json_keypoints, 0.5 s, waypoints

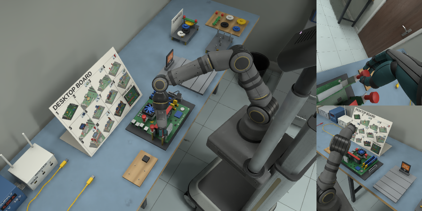R 293 356 124, 0 0 -100, -71 70 0, 15, tips 13 25 104, 20 51 105, 5 52 105. Base. Camera -177 807 1157, 45 -41 -79, -67 -74 0
{"arm": {"points": [293.1, 356.5, 244.3, 305.8, 344.0, 124.4, 281.0, 368.3, 124.3], "thumb": [13.2, 24.6, 104.2], "index": [19.9, 51.4, 104.9], "middle": [5.1, 52.4, 105.1]}, "base": [0.0, 0.0, 0.000]}

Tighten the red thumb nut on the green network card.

{"arm": {"points": [294.9, 355.6, 242.3, 291.2, 345.4, 122.4, 298.5, 364.3, 122.3], "thumb": [13.9, 34.2, 101.3], "index": [19.0, 47.4, 103.6], "middle": [4.7, 48.4, 103.5]}, "base": [0.0, 0.1, 0.000]}
